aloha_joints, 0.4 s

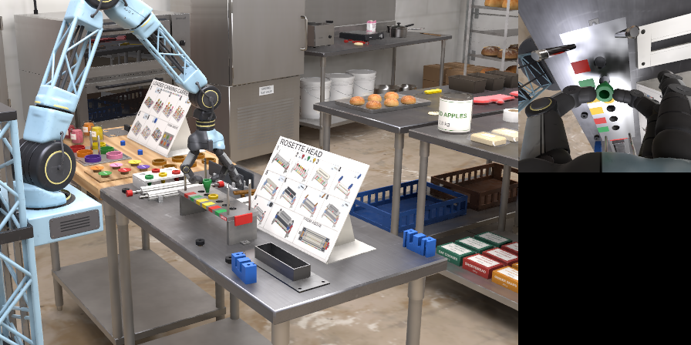R joints -19 21 -20 121 11 39 10, 594 21 133, 0 0 -100, 95 -31 0, 25, tips 0 -25 157, 30 98 176, 0 23 159, -30 98 175. Torso joints 530. Base. Camera -588 -1901 841, 56 78 -29, 81 -59 0
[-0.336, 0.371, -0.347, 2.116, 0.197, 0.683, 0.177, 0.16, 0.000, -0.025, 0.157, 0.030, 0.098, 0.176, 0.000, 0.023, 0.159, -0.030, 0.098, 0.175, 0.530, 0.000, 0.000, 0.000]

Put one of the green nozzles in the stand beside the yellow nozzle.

[-0.332, 0.395, -0.344, 2.100, 0.199, 0.703, 0.177, 0.07, 0.000, -0.011, 0.150, 0.030, 0.098, 0.175, 0.000, -0.001, 0.146, -0.030, 0.098, 0.175, 0.530, 0.000, 0.000, 0.000]
